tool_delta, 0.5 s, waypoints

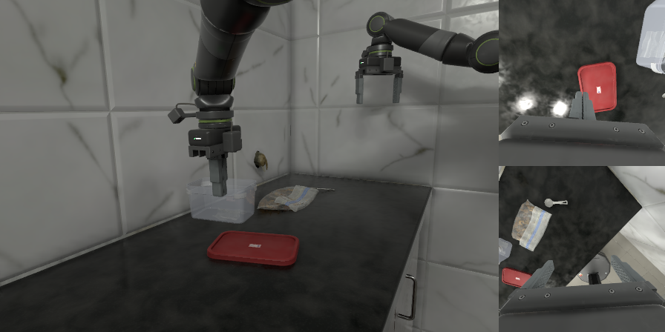R 389 -29 942, 0 100 0, 98 0 19, 110. L -62 146 578, 1 100 3, 48 -4 88, 1. Camera 290, 0 17 98, 100 3 0

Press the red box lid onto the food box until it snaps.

R500499500500500500500 L464505556502501482527
